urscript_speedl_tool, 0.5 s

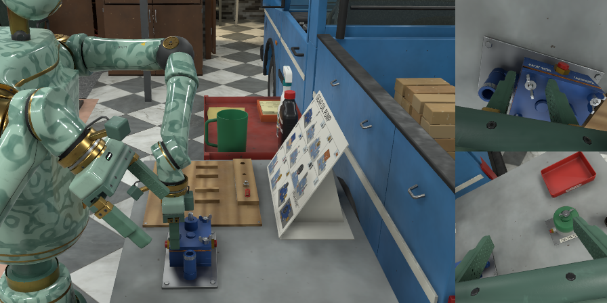R -110 418 718, 68 73 0, -12 12 -99, 110. L -114 693 1080, 1 100 0, -11 0 99, 42. Base. Camera 763, 0 40 92, 100 -1 0

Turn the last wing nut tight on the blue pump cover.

speedl(in_tool([0.000, 0.000, 0.000, 0.00, 0.00, 0.00]), a=5) # right
rq_move(0) # right
speedl(in_tool([-0.002, 0.001, 0.001, 0.00, -0.02, -2.01]), a=5) # left
rq_move(158) # left
set_base([0.000, 0.000, 0.000])
